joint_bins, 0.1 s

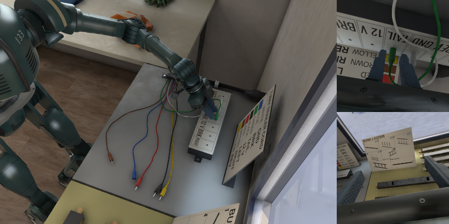R joints 8 65 58 116 -86 90 3, 370 -453 433, 89 30 -34, 28 -96 -9, 110. L joints 54 47 -52 82 -137 66 -141, 638 352 72, 59 10 -80, -16 99 0, 25. Torso joints 342. Base. Camera 806 -364 919, -28 58 -77, 87 48 4

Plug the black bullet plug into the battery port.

128 128 128 128 128 128 128 255 132 129 132 132 138 141 134 59 128 128 128 128
